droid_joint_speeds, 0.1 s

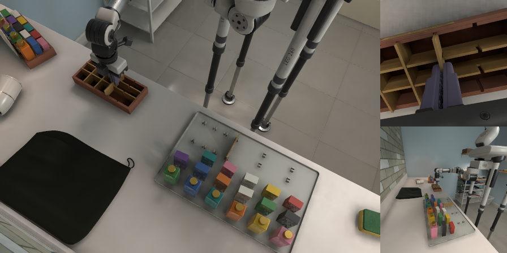R joints 87 94 -90 112 -86 89 13, 633 -238 61, -1 1 -100, -19 98 1, 2. Torso joints 632. Base. Camera 940 339 901, -37 -28 -89, -67 74 5

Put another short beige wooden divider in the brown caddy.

[0.00, -0.04, -0.06, 0.01, -0.06, -0.04, 0.00, 1.00, 0.000, 0.000, 0.000, 0.00]
